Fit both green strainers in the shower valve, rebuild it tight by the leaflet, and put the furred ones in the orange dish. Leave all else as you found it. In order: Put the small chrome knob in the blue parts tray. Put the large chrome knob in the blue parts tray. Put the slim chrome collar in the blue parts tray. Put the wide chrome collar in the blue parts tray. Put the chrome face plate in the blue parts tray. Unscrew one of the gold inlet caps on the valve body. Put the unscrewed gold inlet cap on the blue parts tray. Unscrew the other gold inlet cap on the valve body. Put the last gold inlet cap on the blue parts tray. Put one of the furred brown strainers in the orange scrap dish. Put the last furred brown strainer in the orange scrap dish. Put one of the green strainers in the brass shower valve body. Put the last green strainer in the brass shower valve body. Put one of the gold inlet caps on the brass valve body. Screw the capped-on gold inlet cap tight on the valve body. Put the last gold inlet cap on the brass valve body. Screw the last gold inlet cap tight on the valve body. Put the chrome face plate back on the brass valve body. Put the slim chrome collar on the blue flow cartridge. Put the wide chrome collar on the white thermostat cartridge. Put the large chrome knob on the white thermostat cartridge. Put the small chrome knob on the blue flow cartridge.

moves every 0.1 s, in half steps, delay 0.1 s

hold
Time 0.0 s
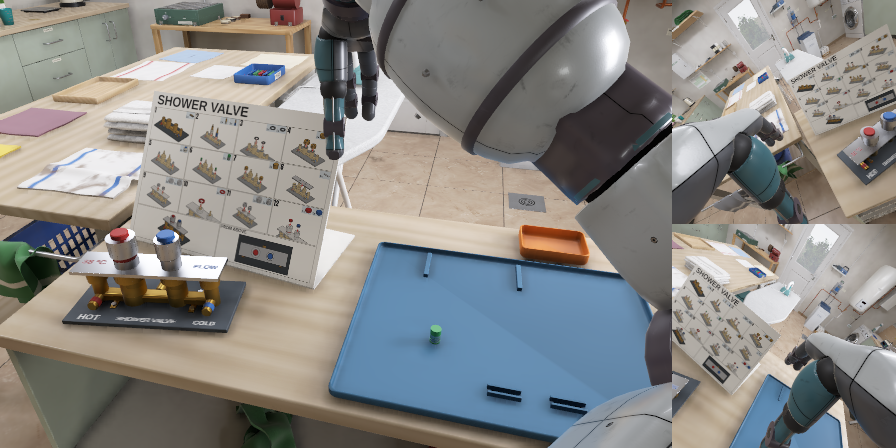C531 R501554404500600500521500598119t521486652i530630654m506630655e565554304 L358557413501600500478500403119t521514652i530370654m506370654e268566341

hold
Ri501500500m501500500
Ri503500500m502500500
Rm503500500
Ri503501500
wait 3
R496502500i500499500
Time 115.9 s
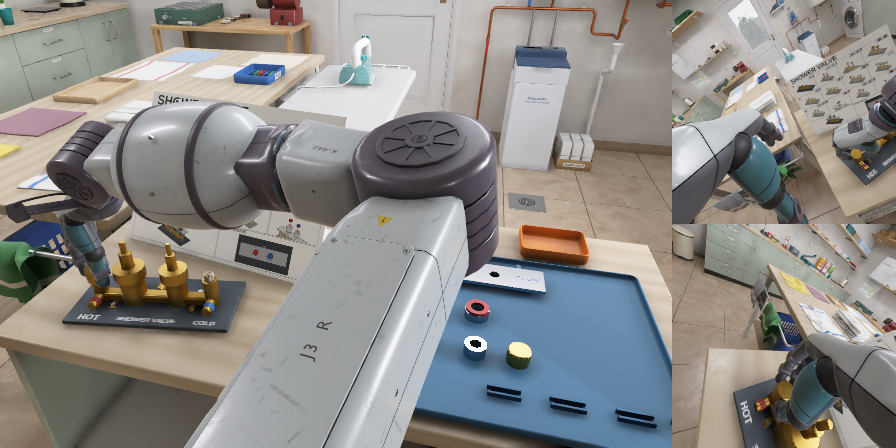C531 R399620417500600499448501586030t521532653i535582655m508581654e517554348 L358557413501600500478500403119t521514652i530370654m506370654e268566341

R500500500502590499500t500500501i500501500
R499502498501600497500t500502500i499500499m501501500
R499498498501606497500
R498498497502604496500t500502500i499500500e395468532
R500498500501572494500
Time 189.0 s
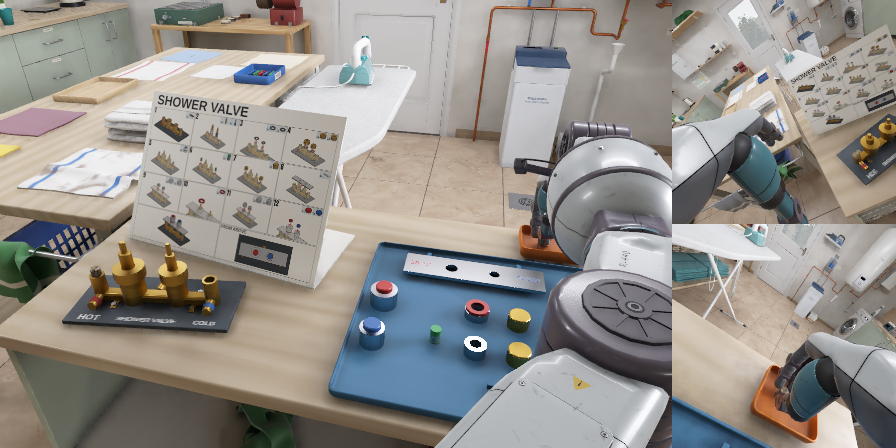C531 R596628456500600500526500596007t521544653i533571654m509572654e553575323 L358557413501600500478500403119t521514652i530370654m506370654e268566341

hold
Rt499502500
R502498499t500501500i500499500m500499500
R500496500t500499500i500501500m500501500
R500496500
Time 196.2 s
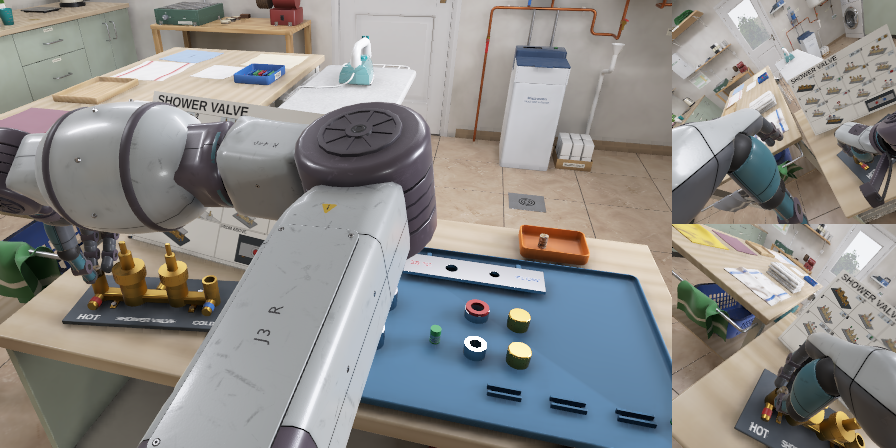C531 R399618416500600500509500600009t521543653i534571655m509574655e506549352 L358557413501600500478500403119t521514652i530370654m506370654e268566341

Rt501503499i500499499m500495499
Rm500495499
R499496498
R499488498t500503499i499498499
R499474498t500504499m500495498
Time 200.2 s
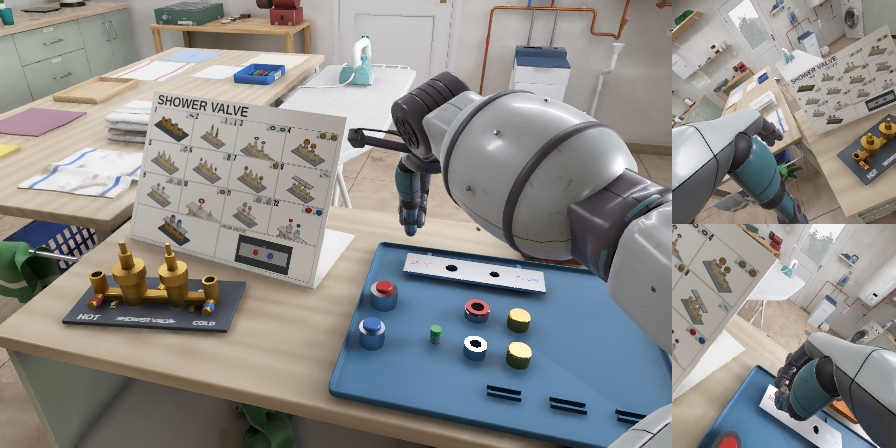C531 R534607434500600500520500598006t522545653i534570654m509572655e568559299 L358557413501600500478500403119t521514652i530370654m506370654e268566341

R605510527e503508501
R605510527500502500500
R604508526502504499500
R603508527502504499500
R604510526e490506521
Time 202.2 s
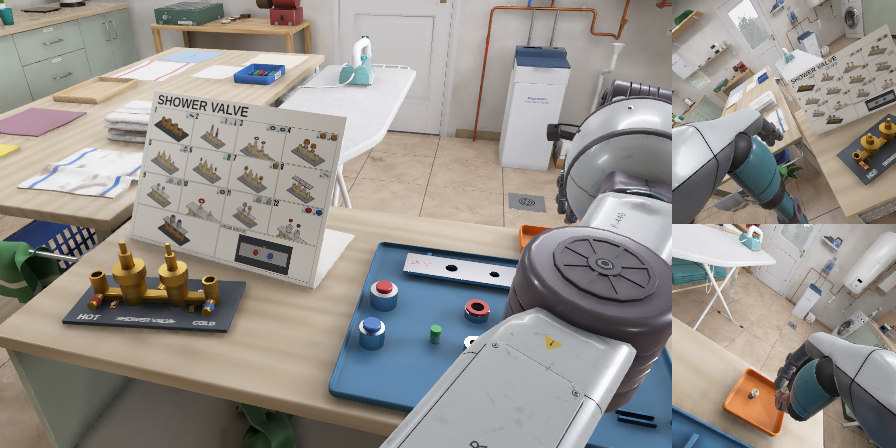C531 R605613454501600500525500597007t521544653i534570654m509572655e548568328 L358557413501600500478500403119t521514652i530370654m506370654e268566341

R502522499
R503546498
R503566498
R503564501e508524490
R502548499
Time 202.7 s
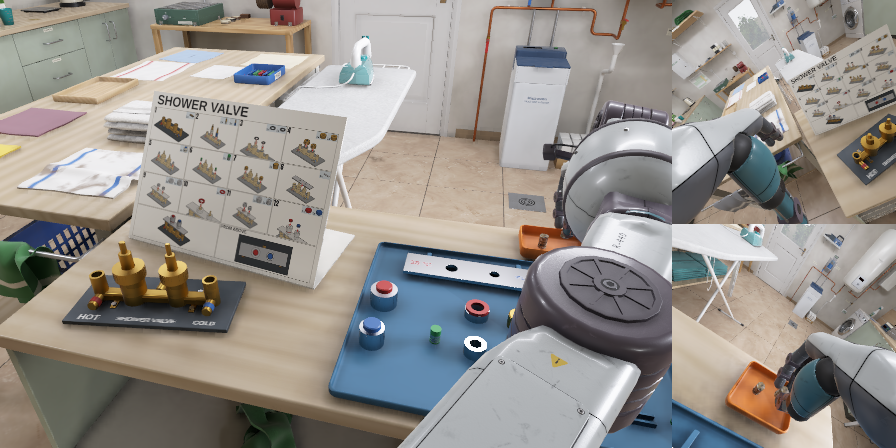C531 R605625453501600499525500597007t521544653i534570654m509572655e550573327 L359557413501600500478500403119t521514652i530370654m506370654e268566341

R500524500
R499510498i499499500m500498499
R498504501
hold
hold
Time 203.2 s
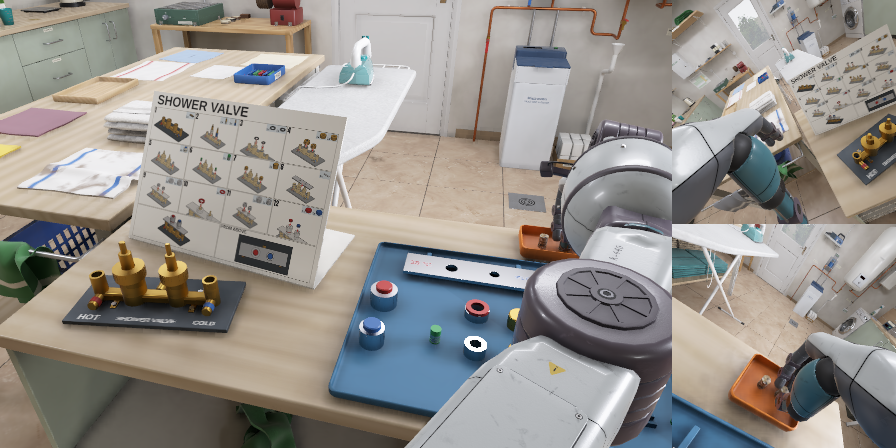C531 R605628453500600500525500597007t521544653i533570654m509572655e550575327 L358557413501600500478500403119t521514652i530370654m506370654e268566341

R500498500i500499500
Rt500501500m500499500
R500498500t500499500i500501500m500501500
R500498500
Rt500499500i500502500m500501500
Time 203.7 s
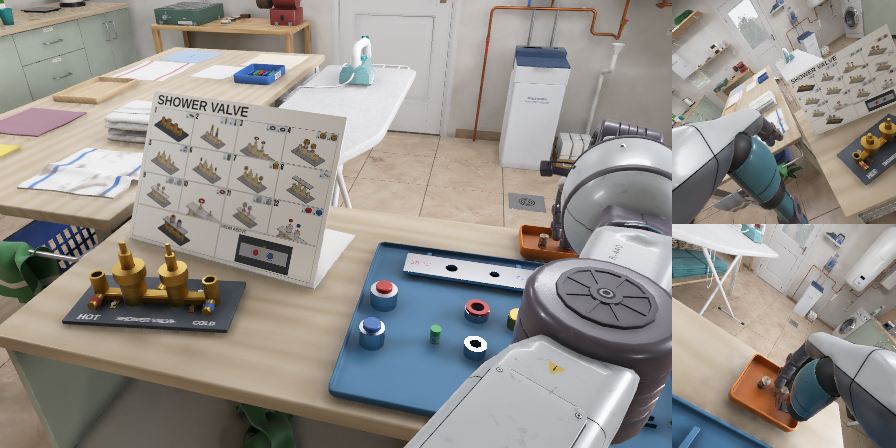C531 R605628453500600500525500597009t521543653i533571654m509573655e550574327 L358557413501600500478500403119t521514652i530370654m506370654e268566341

R500498500t500499500m500501500
R500496500t500497500i500503500m500503500
R500488500t500494500i500506500m500506500
R500470500t500495500i500506500
R496452498
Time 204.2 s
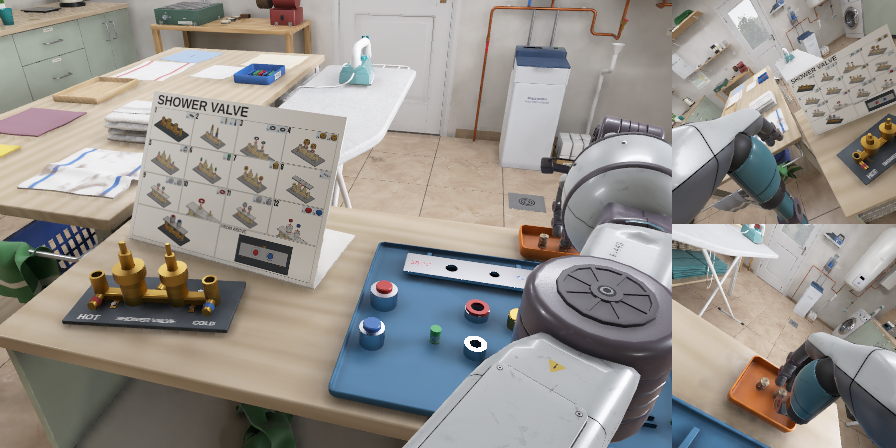C531 R605623453500600500525500597021t521537653i533578654m509579655e550573327 L358557413501600500478500403119t521514652i530370654m506370654e268566341

R482446487
R468450473
R458462460
R443478448e567480407
R429492441499498503500e562484403
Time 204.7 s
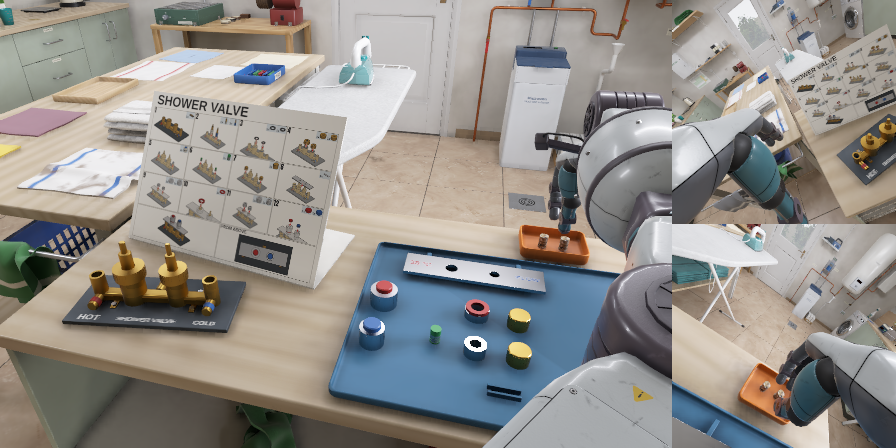C531 R596613446502600500526500597022t521537653i533579654m509580655e563567310 L359557413501600500478500403119t521514652i530370654m506370654e268566341

R419498433e555490401
R415498431e545494412
R413498427499498503500e539494416
R413498427e531494423
R413496427
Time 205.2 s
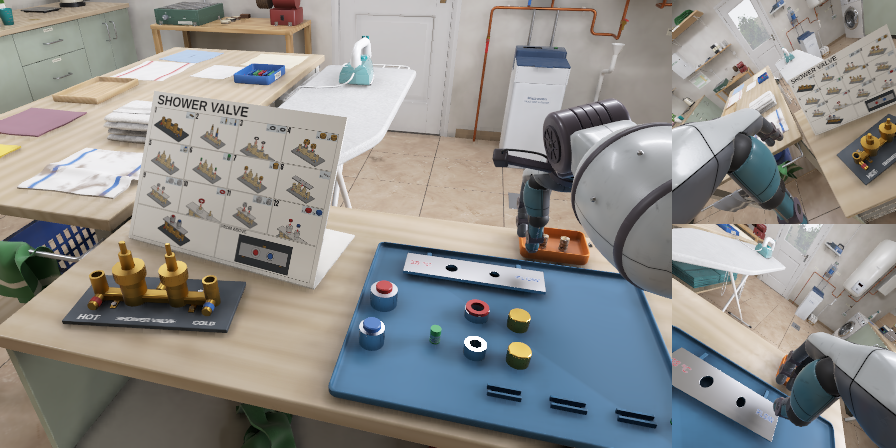C531 R575612427502600501525499597022t521537653i533579654m509580655e575565287 L358557413501600499478500403119t521514652i530370654m506370654e268566341

R414496429498498504500
R413498427
R414496429
R413496427e515498453
R414496429497498502500e508498457
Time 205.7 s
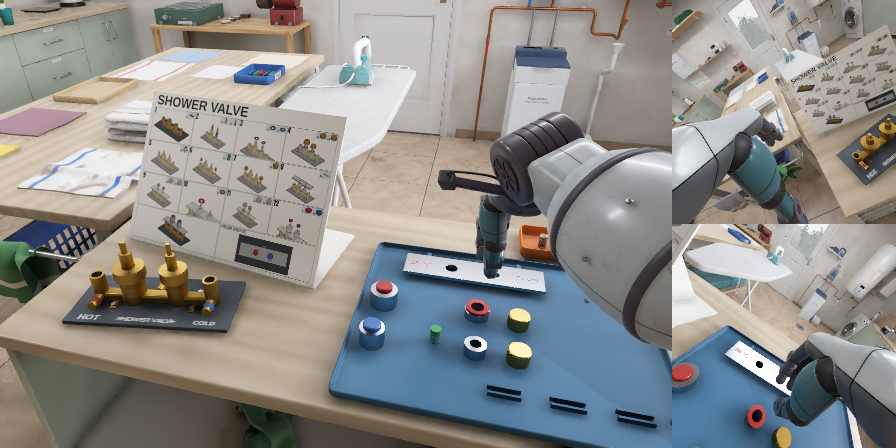C531 R553611408501600501524499597022t521537653i533579654m509580655e580565271 L358557413501600499478500403119t521514652i530370654m506370654e268566341

R416496432e508500464
R421498436e506496468
R439498449498498501500
R456498464
R475498480
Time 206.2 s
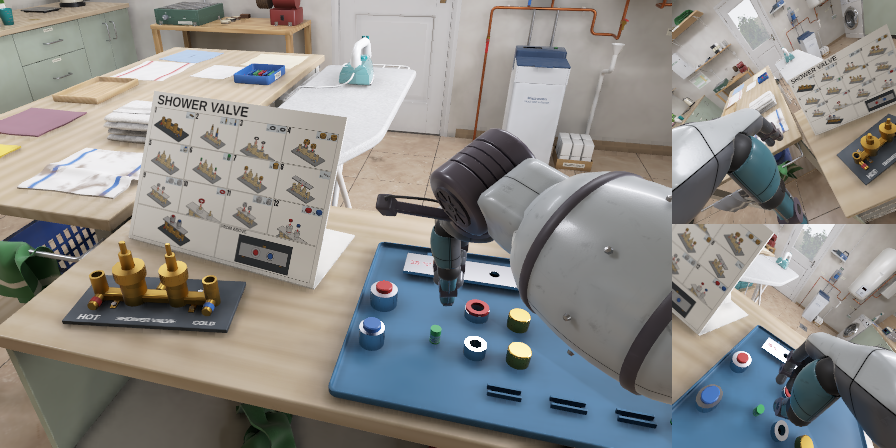C531 R535610393501600501523499597022t521537653i533579654m509580655e582565264 L358557413501600500478500403119t521514652i530370654m506370654e268566341

hold
R500502500
hold
R500504500
R499524498
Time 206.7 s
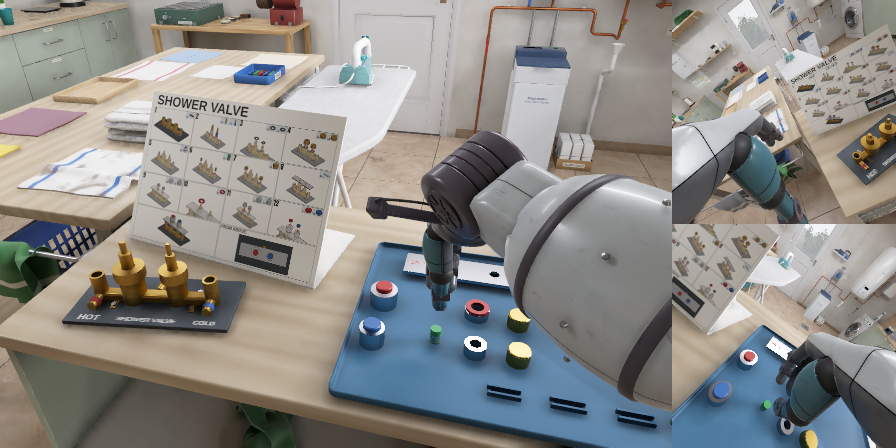C531 R534610392501600500523500597022t521537653i533579654m509580655e582565264 L358557413501600500478500403119t521514652i530370654m506370654e268566341

R500550496
R501570494
R501576494
R499560498
R497538499e502504496
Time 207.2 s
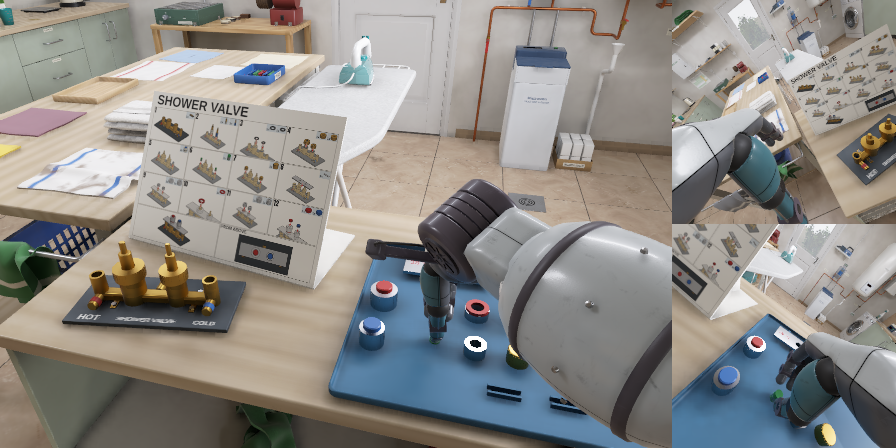C531 R534626391501600500523500597022t521537653i533579654m509580655e582570262 L359557413501600500478500403119t521514652i530370654m506370654e268566341

R498518501
hold
R500500500
hold
Rt500501500i500499500m500498499
Rt500504500i500496500m500494499
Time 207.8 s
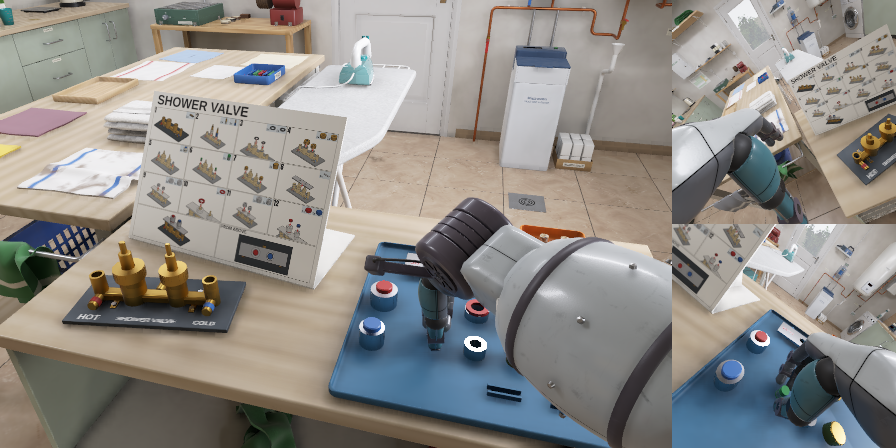C531 R534628391501600500523500597022t521537653i533579654m509579655e582570262 L358557413501600500478500403119t521514652i530370654m506370654e268566341

hold
Rt500504500i500495500m500496500
Rt500503500i500495500m500496500
Rt500503500i500495500m500496500
Rt500503500i500495500m500496500
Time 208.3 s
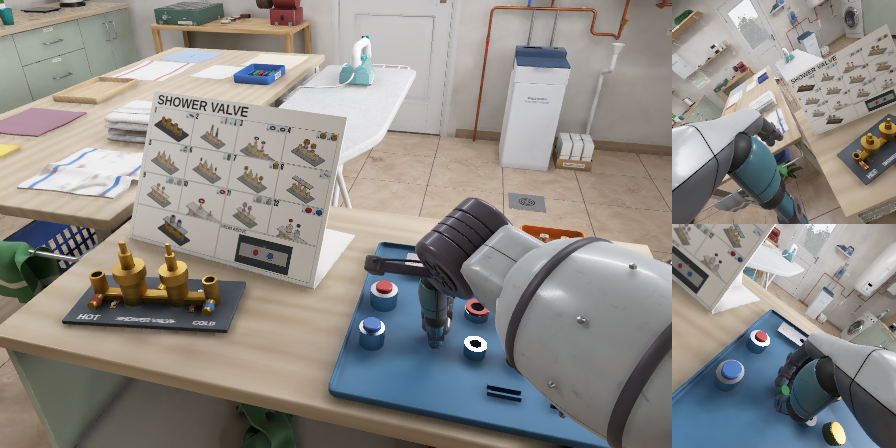C531 R534628391501600500523500597009t521542653i534572655m509572654e582570262 L358557413501600500478500403119t521514652i530370654m506370654e268566341

Rt500499500i500495500m500501500
Rt500502499i500499499m500499499
Rt501506499i499499499m500498499
Rt501505499i499501499m500498499
R500492500i500499500
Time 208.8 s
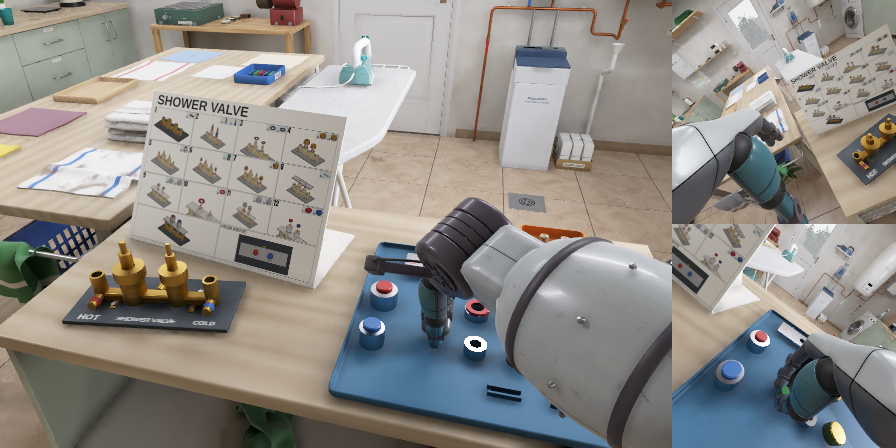C531 R534628391501600500523500597007t521543653i533571655m509571654e582570262 L358557413501600500478500403119t521514652i530370654m506370654e268566341

R500482500
R500466500i500497499
R500456500
R500466500
R500486500m500498500
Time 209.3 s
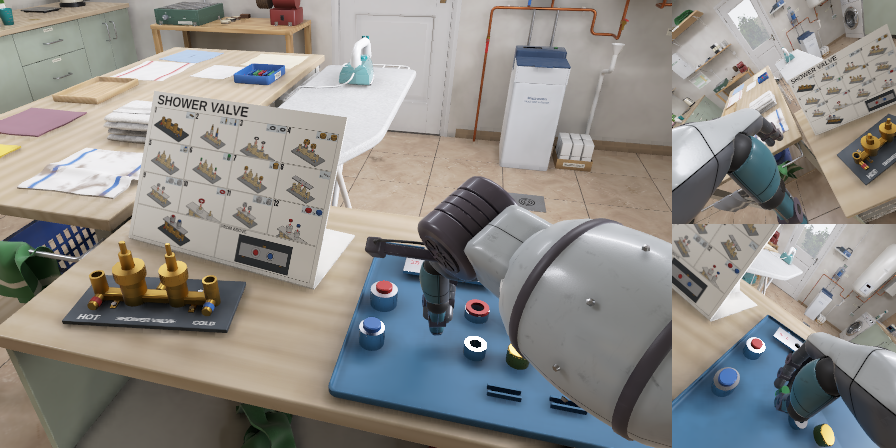C531 R534621391501600500523500597007t522543653i534570654m509571654e582569262 L358557413501600500478500403119t521514652i530370654m506370654e268566341

hold
hold
R488482503t500504499
R470462505m500498499
R439458513e492478539
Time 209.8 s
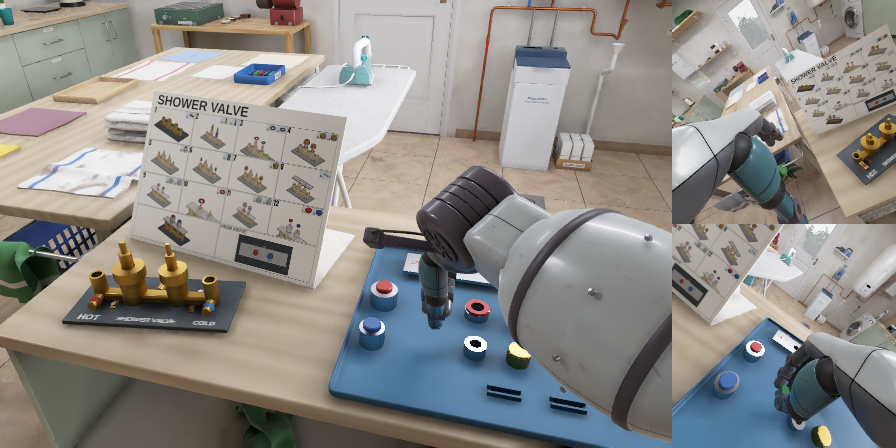C531 R531617391500600500523500597007t522543653i534570654m509571655e582567264 L359557413501600500478500403119t521514652i530370654m506370654e268566341

R412468518e486474559
R398474523500498500500e480472572
R395478522t500505499e478476573
R395476522500496500500e473474577
R394478520498496501500e468472580
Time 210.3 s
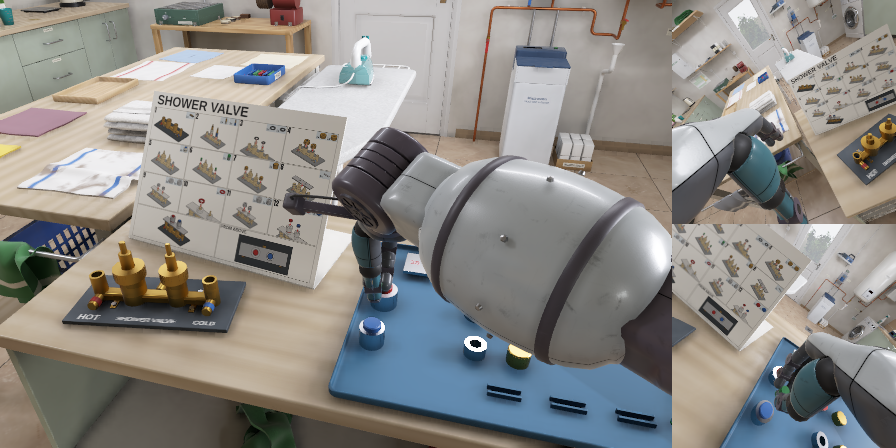C531 R506610396501600500521500598007t521543653i534570654m509571654e576561282 L358557413501600499478500403119t521514652i530370654m506370654e268566341

R394476520e465472579
R394478520500496500500e461474580
R395478522e459470576
R397478521500496500500e453472578
R397476521e450476577
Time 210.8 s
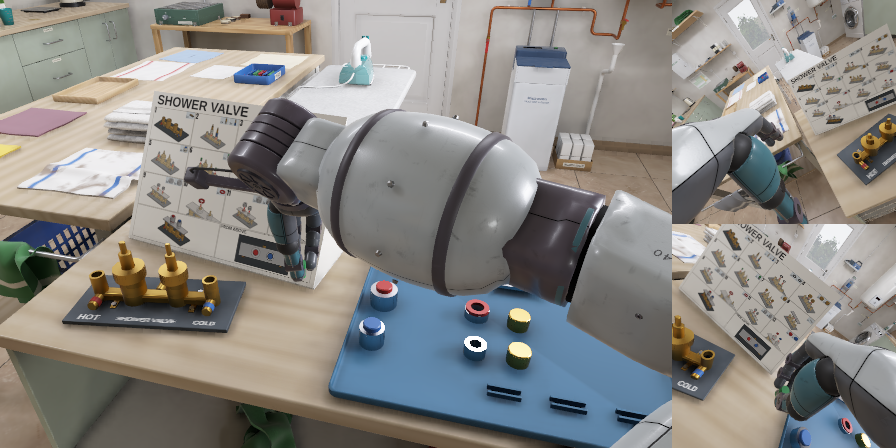C531 R479604401501600500518500598007t521544653i534570654m509571654e565553303 L358557413501600499478500403119t521514652i530370654m506370654e268566341

R395476522501496502500e441474578
R394478520e439474575
R396478519500496500500e434468571
R395480522
R395482522501496502500
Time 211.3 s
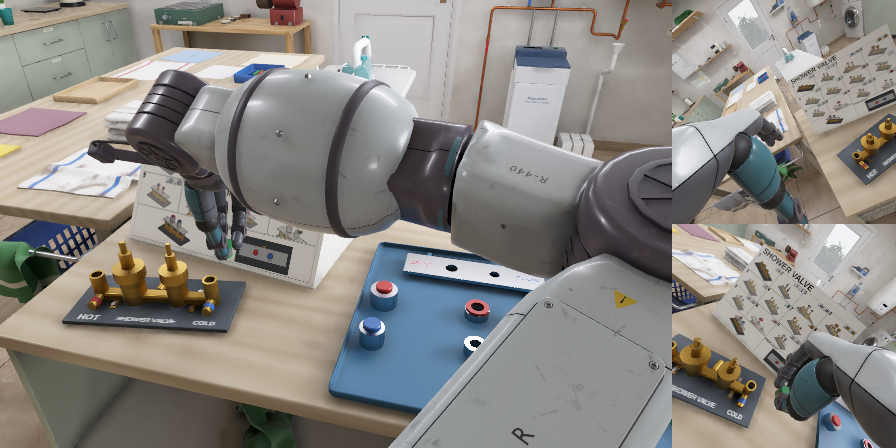C531 R451598406500600499515501599007t521544653i534570654m509571654e548546322 L358557413501600499478500403119t521514652i530370654m506370654e268567341

R394486520e425480565
R394492520e419480563
R394496520502496499500e416482561
R394500520e416492558
R394500520500496500500e413490553
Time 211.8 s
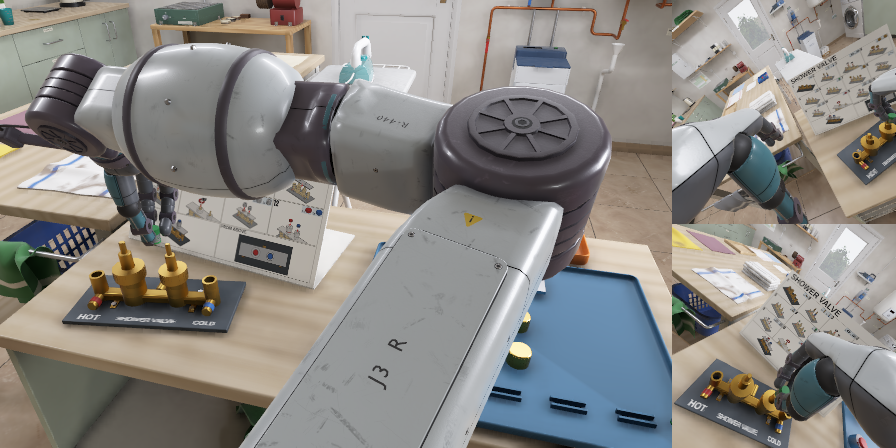C531 R423596411501600500512500599007t521544653i534570654m509571654e527542339 L358557413501600500478500403119t521514652i530370654m506370654e268566341

R394502520501496502500e411494550
R399512520e411502547
R409528518503496501500e422510541
R441554512e450522530
R475570506
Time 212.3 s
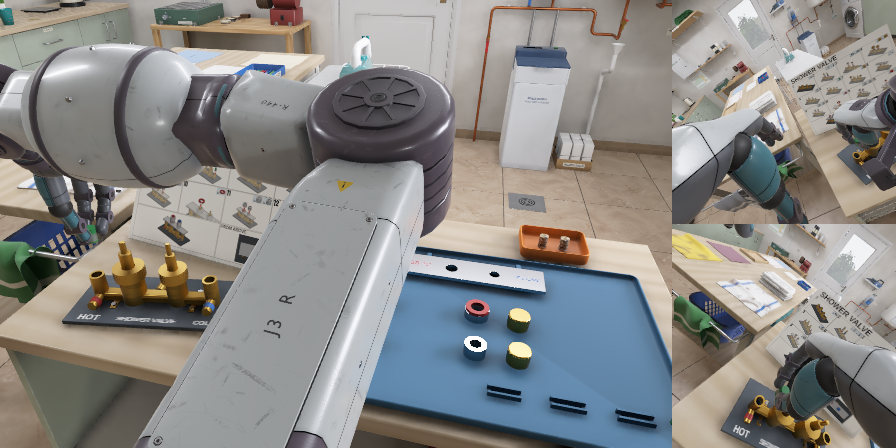C531 R399602415501600500509500600007t521544653i534570654m509571654e506543350 L358557413501600499478500403119t521514652i530370654m506370654e268566341

R498560501501498502500
R503542498
R502518499
hold
hold
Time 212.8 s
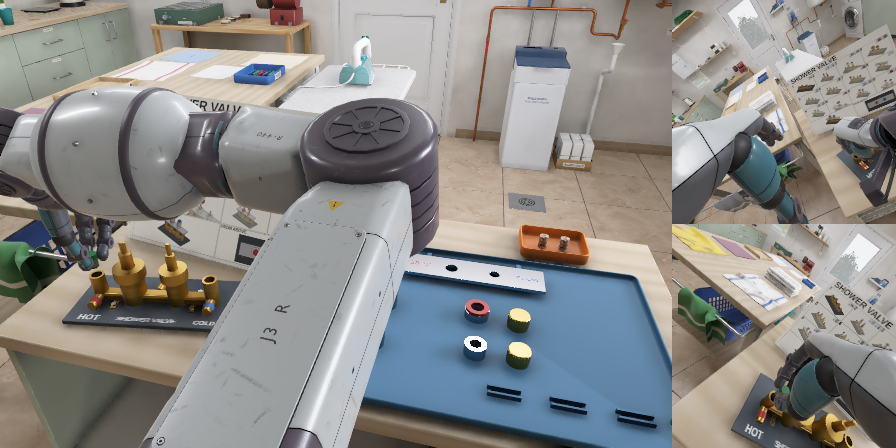C531 R399611416500600500508500600007t521544653i534570654m509571654e507548351 L358557413501600500478500403119t521514652i530370654m506370654e268566341

hold
R501510502m500497499
R500520500
R500520500
R500512500
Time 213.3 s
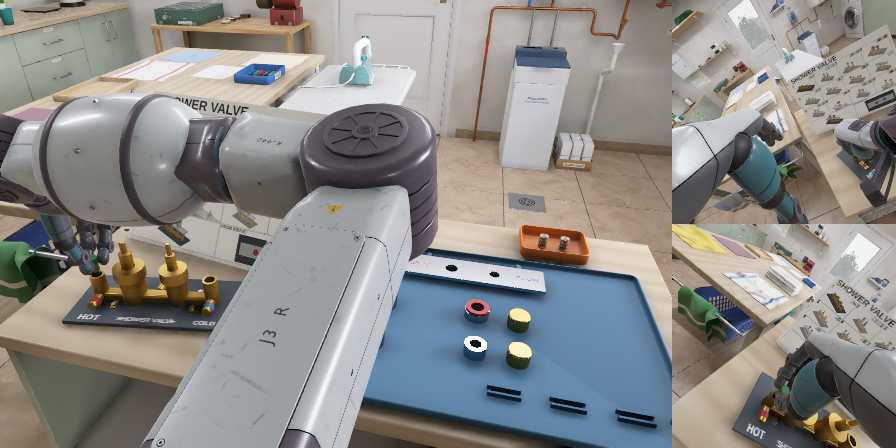C531 R399614416500600500509500600007t521543653i534570654m509571654e507550352 L358557413501600500478500403119t521514652i530370654m506370654e268566341

R501508502
R503508501
R502512499e500502500
R499516498e498502501
R497512499
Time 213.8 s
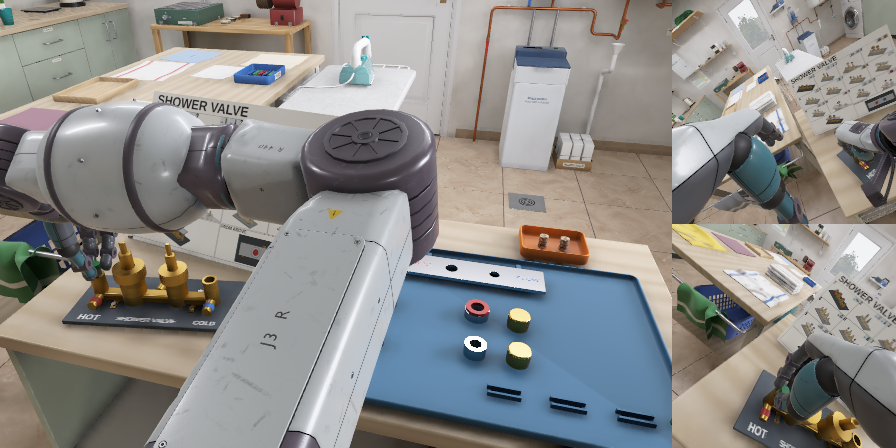C531 R399617416500600500509500600006t521543653i534570654m509570654e507551352 L358557413501600500478500403119t521514652i530370654m506370654e268566341

hold
hold
hold
R500502500t500504499i499499500m500498499
Rt500501500i500499500m500499500
Rt500499500i500501500m500501500
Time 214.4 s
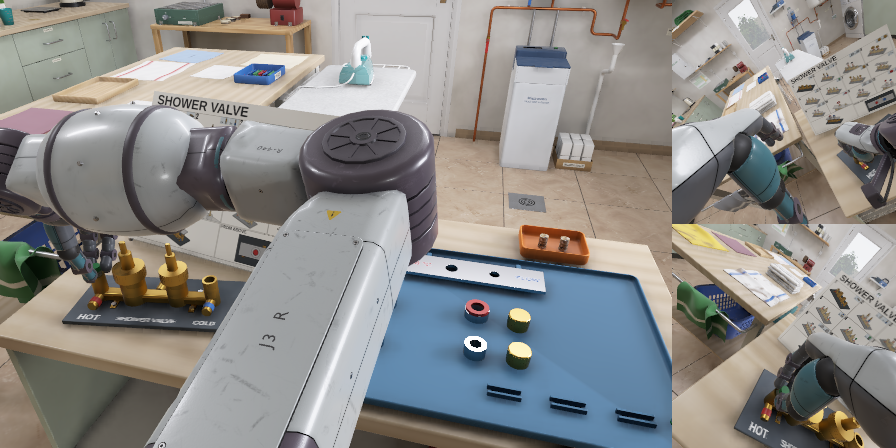C531 R399617416500600500509500600007t522543653i534570655m509570654e507551352 L358557413501600500478500403119t521514652i530370654m506370654e268566341

R500500500
Rt500499500m500502500
Ri500502500
R498496501t500497500i500504500m500504500
R498488501t500494500i500508500m500509501
